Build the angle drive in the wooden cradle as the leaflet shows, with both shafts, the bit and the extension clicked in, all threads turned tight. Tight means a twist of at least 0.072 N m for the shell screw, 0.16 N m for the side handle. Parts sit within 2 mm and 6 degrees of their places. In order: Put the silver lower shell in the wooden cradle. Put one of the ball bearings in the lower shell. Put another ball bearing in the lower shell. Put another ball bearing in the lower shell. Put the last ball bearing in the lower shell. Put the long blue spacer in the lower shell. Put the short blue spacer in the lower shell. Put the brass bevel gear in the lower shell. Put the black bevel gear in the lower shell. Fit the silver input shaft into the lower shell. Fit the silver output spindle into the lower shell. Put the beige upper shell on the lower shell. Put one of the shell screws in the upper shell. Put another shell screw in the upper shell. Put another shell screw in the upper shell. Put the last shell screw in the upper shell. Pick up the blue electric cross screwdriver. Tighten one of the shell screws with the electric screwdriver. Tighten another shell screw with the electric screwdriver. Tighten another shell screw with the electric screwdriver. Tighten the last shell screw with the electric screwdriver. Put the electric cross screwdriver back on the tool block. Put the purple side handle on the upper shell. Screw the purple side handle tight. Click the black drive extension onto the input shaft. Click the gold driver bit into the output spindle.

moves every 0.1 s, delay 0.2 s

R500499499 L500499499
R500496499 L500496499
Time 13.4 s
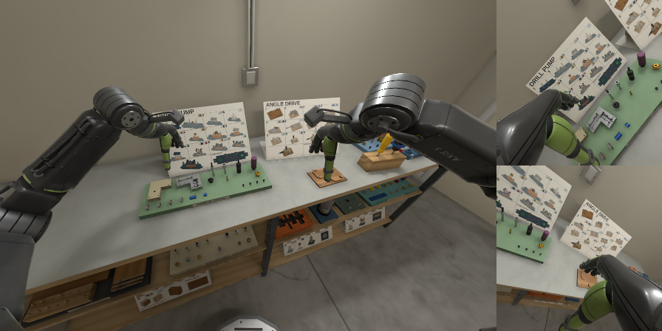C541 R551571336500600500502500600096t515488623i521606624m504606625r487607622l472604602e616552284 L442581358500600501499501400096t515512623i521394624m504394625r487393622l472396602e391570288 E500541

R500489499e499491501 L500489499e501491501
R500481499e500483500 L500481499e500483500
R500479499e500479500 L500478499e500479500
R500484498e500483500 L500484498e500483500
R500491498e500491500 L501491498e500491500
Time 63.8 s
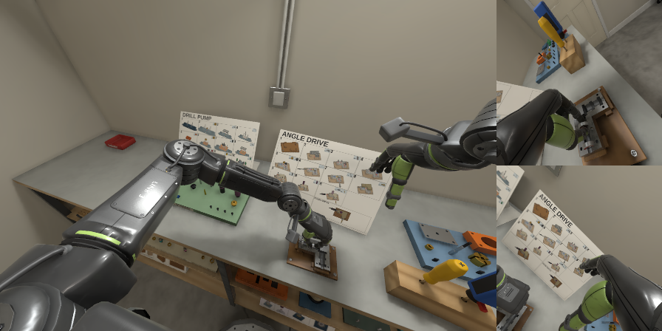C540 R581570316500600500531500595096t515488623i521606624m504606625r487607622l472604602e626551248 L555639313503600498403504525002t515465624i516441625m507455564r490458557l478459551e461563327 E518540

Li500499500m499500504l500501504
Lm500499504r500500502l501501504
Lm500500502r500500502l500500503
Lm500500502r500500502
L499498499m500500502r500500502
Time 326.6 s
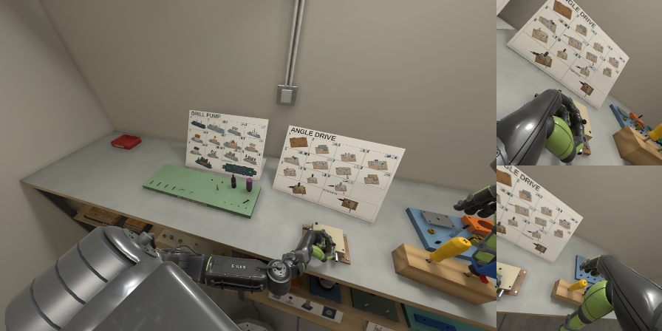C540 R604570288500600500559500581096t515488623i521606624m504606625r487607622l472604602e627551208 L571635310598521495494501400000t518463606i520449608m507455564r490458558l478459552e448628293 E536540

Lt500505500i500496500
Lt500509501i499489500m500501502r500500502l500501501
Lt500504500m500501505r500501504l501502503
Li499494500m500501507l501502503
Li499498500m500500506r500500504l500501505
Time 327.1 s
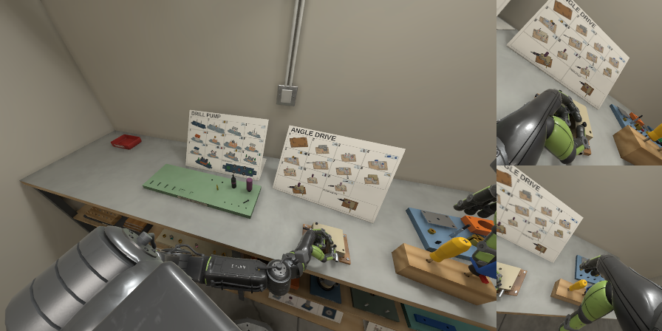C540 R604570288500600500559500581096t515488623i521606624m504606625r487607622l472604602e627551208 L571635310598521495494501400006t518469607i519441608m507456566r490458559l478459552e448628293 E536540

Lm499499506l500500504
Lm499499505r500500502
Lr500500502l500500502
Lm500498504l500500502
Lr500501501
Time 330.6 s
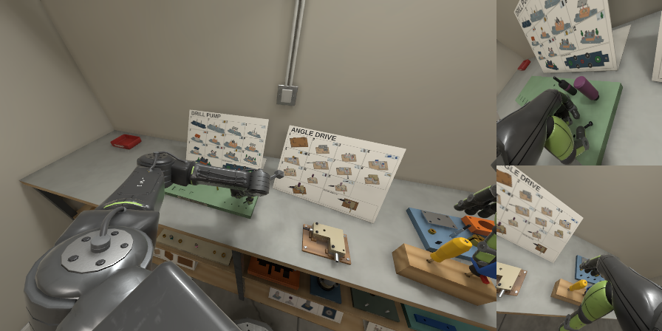C540 R604570288500600500559500581096t515488623i521606624m504606625r487607622l472604602e627551208 L499638360500600500552500415006t518468606i518438608m506456574r490460566l479461559e436578336 E536540

L501500499
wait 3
L500503500500502500500
L500507500500503500500
L499509500500503500500
L500508500
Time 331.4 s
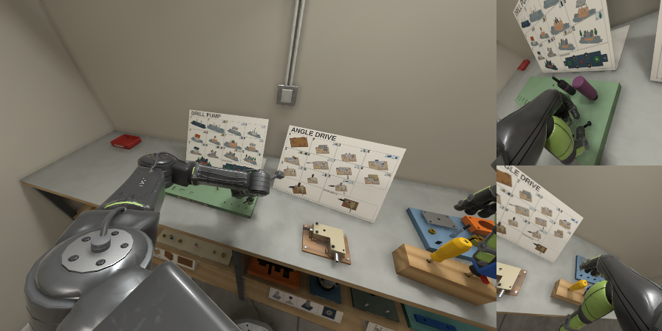C540 R604570288500600500559500581096t515488623i521606624m504606625r487607622l472604602e627551208 L500639360500600500551500414006t518468606i518438608m506456574r490460566l479461559e437578336 E536540

L500507499
L500505499
L499503499
hold
hold
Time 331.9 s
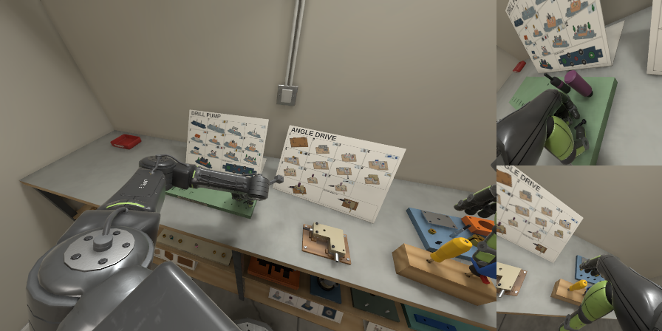C540 R604570288500600500559500581096t515488623i521606624m504606625r487607622l472604602e627551208 L500644360500600500549500413006t518468606i518438608m506456574r490460566l479461559e437580336 E536540

Lt500495500i500505500
hold
Li501505500
Li501505500
Lt500499500i501505500
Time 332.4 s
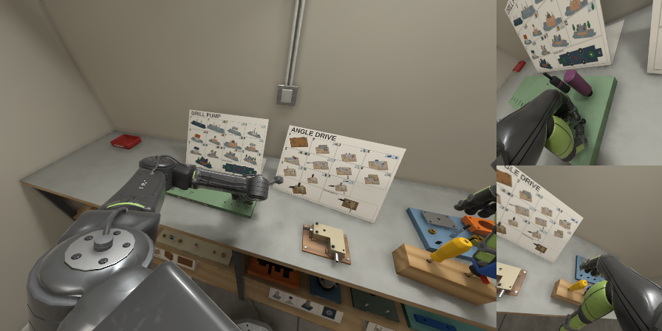C540 R604570288500600500559500581096t515488623i521606624m504606625r487607622l472604602e627551208 L499644360500600500549500413000t518464607i518442608m506456574r490460566l479461559e437580336 E536540

Lt500499500i500505500
Lt500498500
Lt500500499i500501499
L500499499t500498498i500503498m500500498r500500498l500500499
Lt501497497i501504497m500500497r500500497l500500497
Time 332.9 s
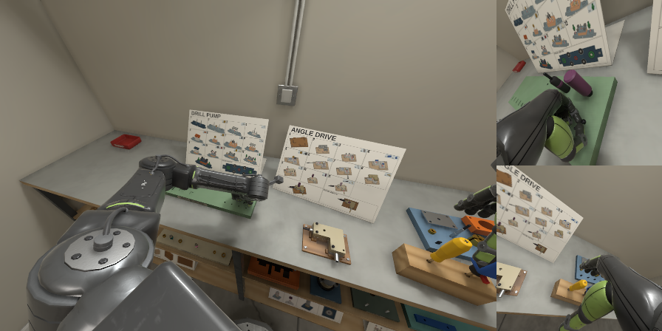C540 R604570288500600500559500581096t515488623i521606624m504606625r487607622l472604602e627551208 L500644360500600500549500413000t518462607i519448608m506456574r490460566l479461559e437580336 E536540

Lt501496498m500500497r500500497
Lm500500497r500500497l501500497
Lm500500497r500500497
Lt500496498m500500497r500500497l501499498
Lm500500497r500500497l500499498
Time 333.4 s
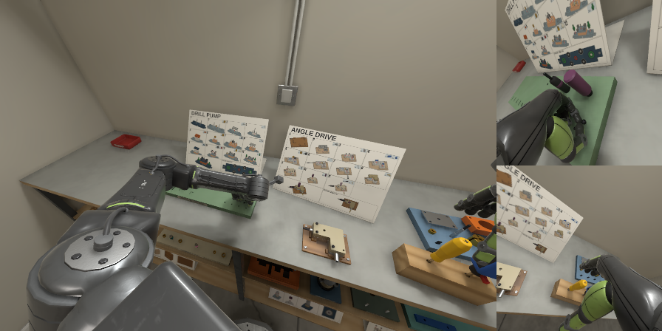C540 R604570288500600500559500581096t515488623i521606624m504606625r487607622l472604602e627551208 L500644360500600500549500413000t518463606i519448608m507456570r490460562l479461556e437580336 E536540

hold
L500497499m500500497r500499498l500499498
L500494499
L500492499
L499492499r500499499
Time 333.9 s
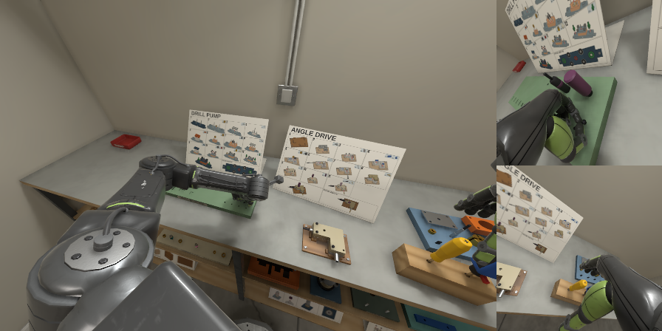C540 R604570288500600500559500581096t515488623i521606624m504606625r487607622l472604602e627551208 L500644360500600500549500413000t518462606i519448608m507456566r490459559l479459553e437580336 E536540

L499492499
L499492500
L499492500
L500493499
hold
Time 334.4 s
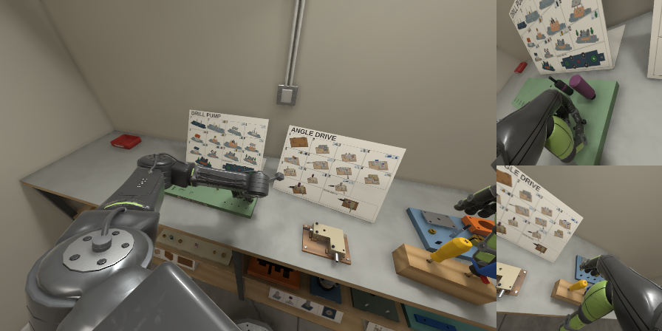C540 R604570288500600500559500581096t515488623i521606624m504606625r487607622l472604602e627551208 L500640360500600500549500413000t518462606i519448608m507456565r490458558l479459552e436579336 E536540

L500498499
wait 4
L499498499
hold
L499499499
hold
hold
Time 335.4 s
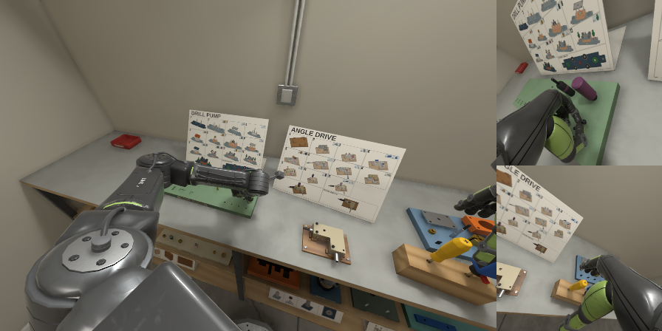C540 R604570288500600500559500581096t515488623i521606624m504606625r487607622l472604602e627551208 L499639360500600500549500413000t518462606i519448608m507456565r490458558l479459552e436578336 E536540

L500493499
L500486499
L500477499
L500473499e498488503
L499476499e500488503
L499483499
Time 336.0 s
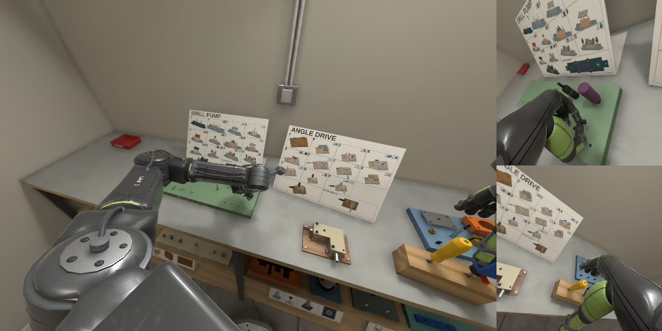C540 R604570288500600500559500581096t515488623i521606624m504606625r487607622l472604602e627551208 L499632360500600500549500413000t518462606i519448608m507456565r490458558l479459552e435576337 E536540

L499491499
hold
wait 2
B500499501
L500499499 B500495503
B499489505
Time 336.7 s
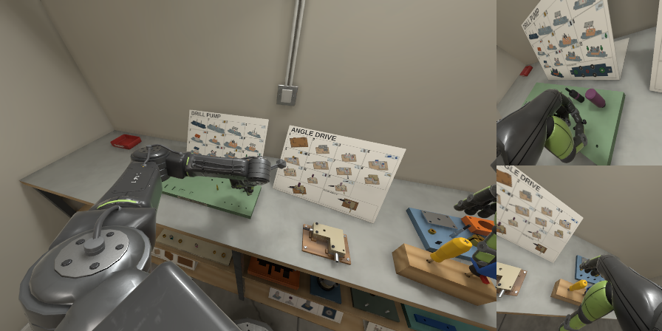C540 R604570288500600500559500581096t515488623i521606624m504606625r487607622l472604602e627551208 L499626360500600500549500413000t518462606i519448608m507456565r490458558l479459552e435573337 E536540

B498483508
B498477511
B498472514
B498467517
B497462520
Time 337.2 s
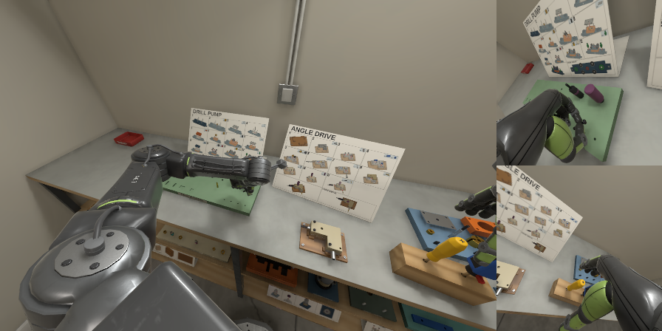C540 R604570287500600500559500581096t515488623i521606624m504606625r487607622l472604602e628551207 L500626360500600500549500413000t518462606i519448608m507456565r490458558l479459552e436573337 E536540

B497457522
B497453524
B497448526
B496445528
B496441530
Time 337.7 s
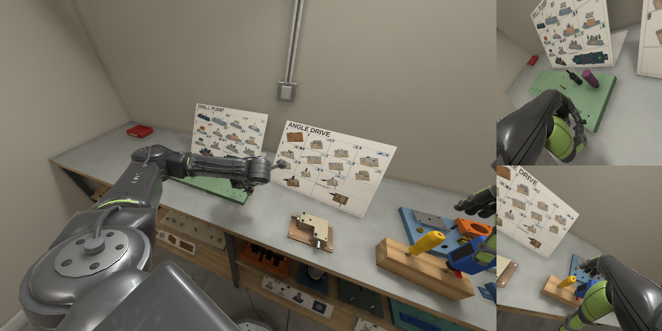C540 R604570288500600500559500581096t515488623i521606624m504606625r487607622l472604602e630551207 L500626360500600500549500413000t518462606i519448608m507456565r490458558l479459552e437573335 E536540

B496438532
B496436533
B496433534
B497432534
B497431535
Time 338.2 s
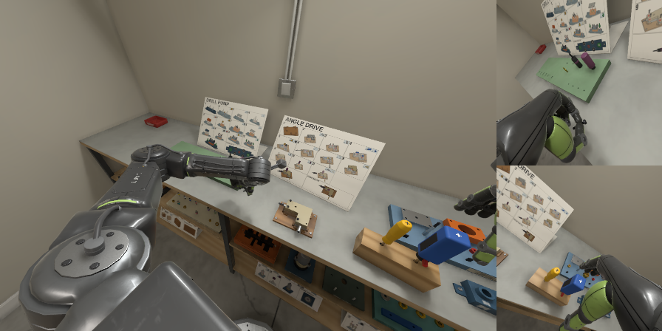C540 R604570288500600500559500581096t515488623i521606624m504606625r487607622l472604602e627551208 L500626360500600500549500413000t518462606i519448608m507456565r490458558l479459552e435573337 E536540

B496430536
B496430536
B496430535
B496432534
B496432535
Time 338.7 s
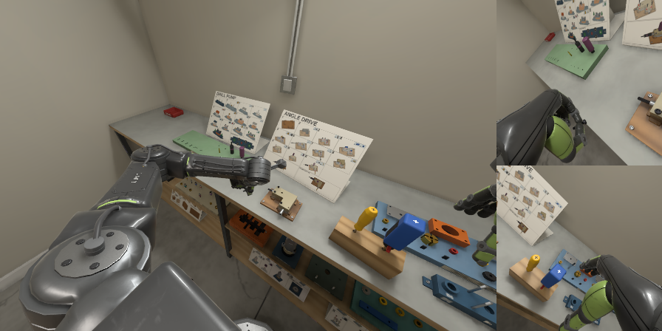C540 R604570288500600500559500581096t515488623i521606624m504606625r487607622l472604602e627551208 L499626360500600500549500413000t518462606i519448608m507456565r490458558l479459552e435573337 E536540

B496435533
B496438532
B496440531
B497443529
B497447527
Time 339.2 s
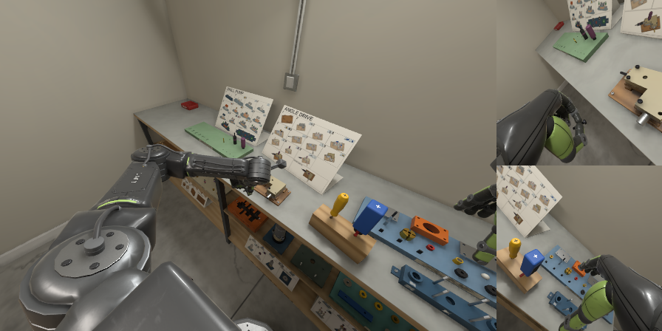C540 R604570288500600500559500581096t515488623i521606624m504606625r487607622l472604602e627551208 L499626360500600500549500413000t518462606i519448608m507456565r490458558l479459552e435573338 E536540

B497451525
B497455523
B497459521
B497465518
B498470515
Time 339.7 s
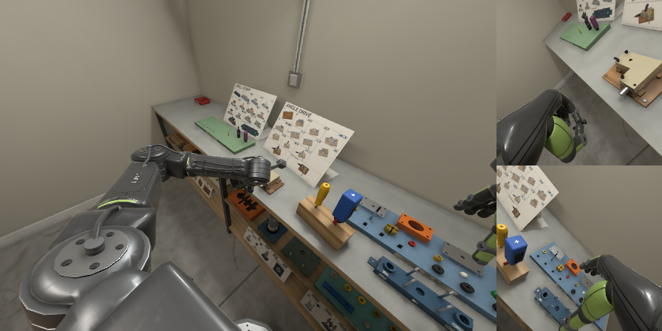C540 R604570288500600500559500581096t515488623i521606624m504606625r487607622l472604602e627551208 L499626360500600500549500413000t518462606i519448608m507456565r490458558l479459552e435573338 E536540

B498476512
B498481510
B499486507
B500492504
hold
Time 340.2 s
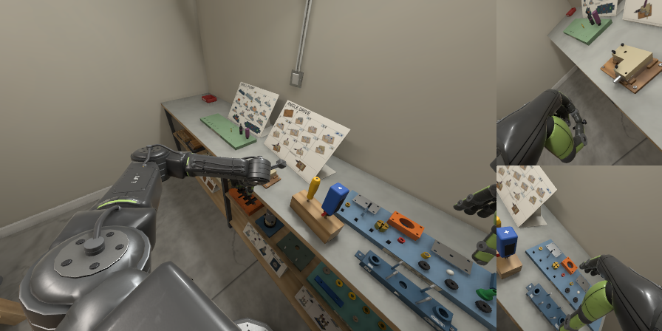C540 R604570288500600500559500581096t515488623i521606624m504606625r487607622l472604602e627551208 L499626360500600500549500413000t518462606i519448608m507456565r490458558l479459552e435573337 E536540

hold
hold
hold
hold
hold
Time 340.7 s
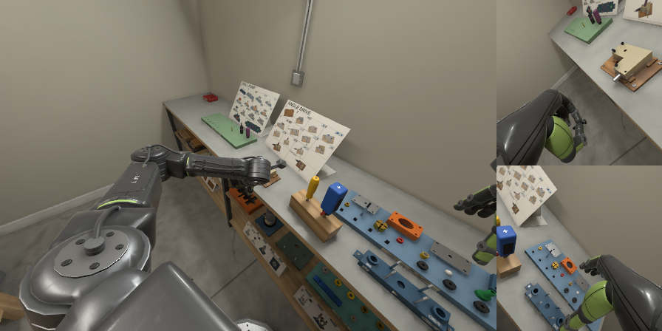C540 R604570288500600500559500581096t515488623i521606624m504606625r487607622l472604602e627551208 L499626360500600500549500413000t518462606i519448608m507456565r490458558l479459552e435573337 E536540

L503495503500501500500
L506492509499503499500
L512490518499506498500
L517490527499508496500
L523491534499510494500
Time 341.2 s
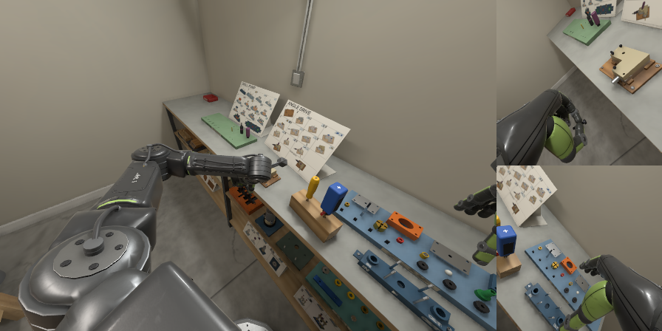C540 R604570288500600500559500581096t515488623i521606624m504606625r487607622l472604602e627551208 L501625362500600500547499412000t518462606i519448608m507456565r490458558l479459552e435572338 E536540

L525493538500510490500
L524495538504506480500e496499499
L521496537507502471500
L517497534509499466500
L515498532510498464500
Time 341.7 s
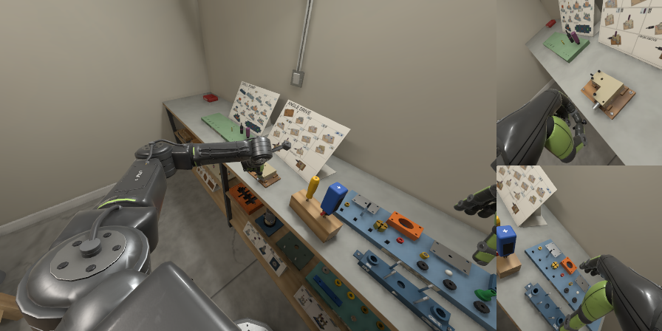C540 R604570288500600500559500581096t515488623i521606624m504606625r487607622l472604602e627551208 L514621382523597500532492406000t518462606i519448608m507456565r490458558l479459552e435571338 E536540

L515500530510496463500
L515501529510495463500
L516501528511496463500
L515502525511496465500
L507503512512496470500
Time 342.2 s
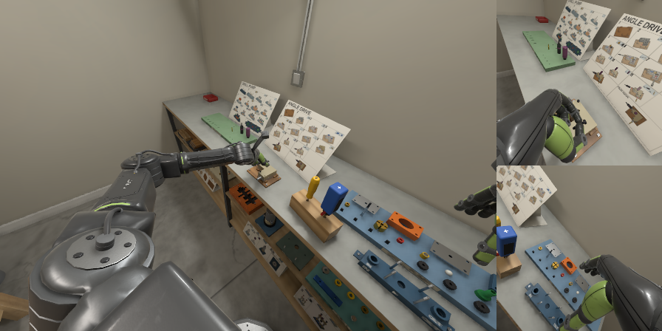C540 R604570288500600500559500581096t515488623i521606624m504606625r487607622l472604602e627551208 L526619399576563516530488406000t518462606i519448607m507456565r490458558l479459552e429581333 E536540

L498503499514495474500
L490503487514492478500
L484505478513488483500
L482504472513485485500
L482507471511479490500e533562429
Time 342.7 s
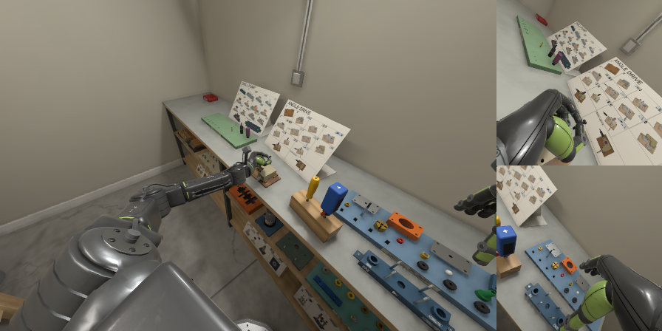C540 R604570288500600500559500581096t515488623i521606624m504606625r487607622l472604602e627551208 L527619402593517533534494406000t518462606i519449607m507456565r490458558l479459552e431609315 E536540

L485511473507472498500e543549437
L494515484502469503500
L507519500497472503500
L513520508496479502500
L510517506497489501500
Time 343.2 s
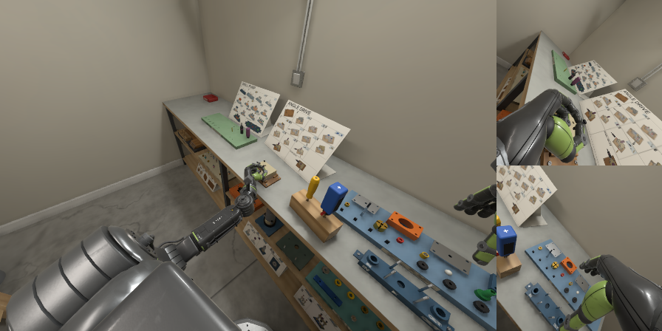C540 R604570288500600500559500581096t515488623i521606624m504606625r487607622l472604602e627551208 L520624393574504567567502425000t518462606i519449607m507456565r490458558l479459552e446628292 E536540

L504511502499495500500
hold
hold
hold
hold
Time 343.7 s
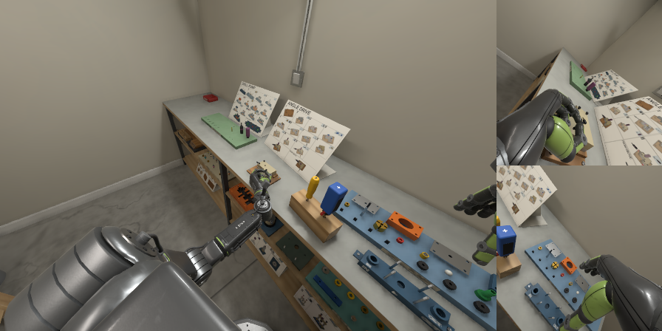C540 R604570288500600500559500581096t515488623i521606624m504606625r487607622l472604602e627551208 L524631396559509580580501440000t518462606i519448607m507456565r490458558l479459552e461630291 E536540

L498501500
L497503501
L497504500
L497506500t500497499
L497507500
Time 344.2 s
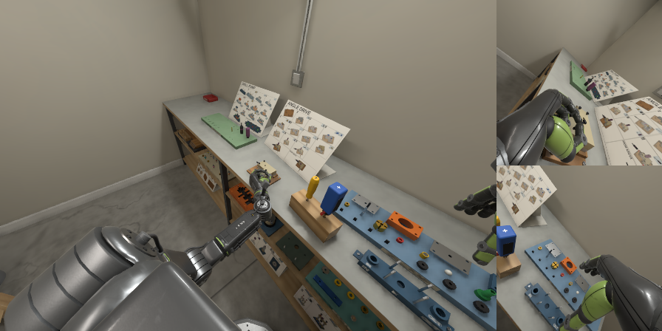C540 R604570288500600500559500581096t515488623i521606624m504606625r487607622l472604602e627551208 L523632396559508580580500440000t518462606i519448607m507456565r490458557l479459552e461630291 E536540

L497507499r500499500
Lt500496498
hold
hold
hold
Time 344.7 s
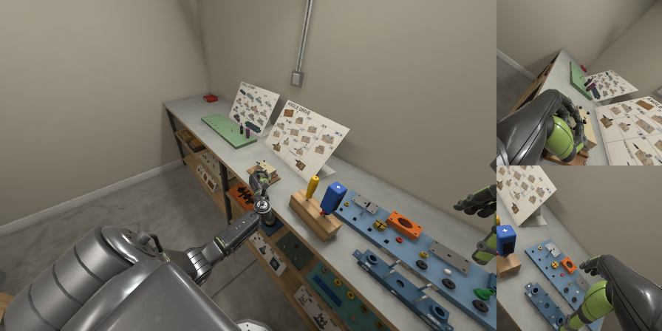C540 R604570288500600500559500581096t515488623i521606624m504606625r487607622l472604602e627551209 L523632397559509580580501440000t518462606i519448607m507456565r490458557l479459552e461630292 E536540

hold
hold
hold
L497504500
L497502500
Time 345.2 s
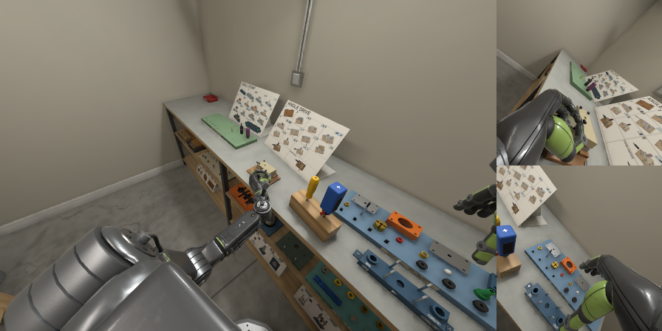C540 R604570288500600500559500581096t515488623i521606624m504606625r487607622l472604602e627551209 L523632397559509580580501440000t518462606i519448607m507456565r490458557l479459552e461630292 E536540

L498500500
L498497499
L498495499
L498495500
L498496500t500497499i500503499
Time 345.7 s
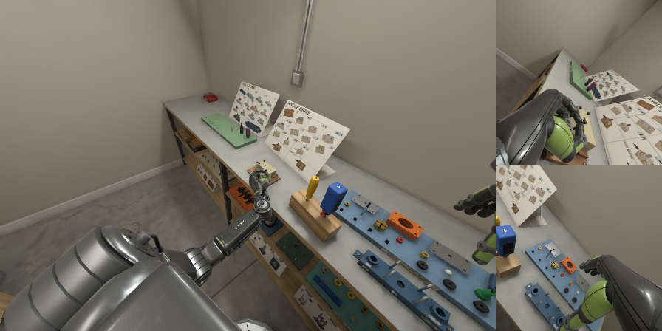C540 R604570288500600500559500581096t515488623i521606624m504606625r487607622l472604602e627551208 L523632396559509580580501441000t518462606i519448607m507456565r490458557l479459552e461630291 E536540

L499497499i500502499m500500501r500500501l500500501
hold
Lt500498499r500500502l500501501
Lm500500501
L499499500498494501500
L500499500496488502500
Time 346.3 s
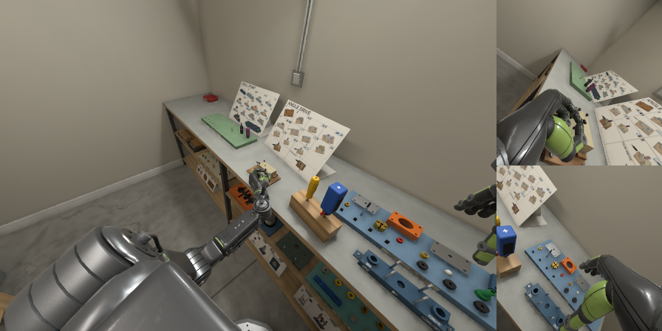C540 R604570288500600500559500581096t515488623i521606624m504606625r487607622l472604602e627551208 L523631396559509580580500440000t517462606i519448608m507456566r490458558l478459553e461630291 E536540

L501499499494484502500i500503498
L501499499494483503500t501497498i501504498r500500499
L500501500495484503500m500500499l500499500e528492506
L500504500496487502500
L499503500497492501500t500496498
